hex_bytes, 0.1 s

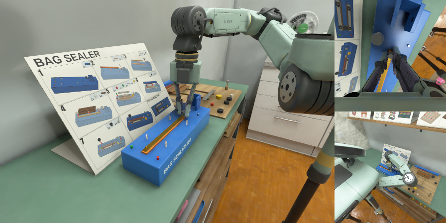R 54 234 487, 0 100 0, 96 0 -26, 11. Base. Camera 323, 0 45 89, 100 0 0

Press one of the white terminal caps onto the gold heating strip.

800800806800800800FFF800800800
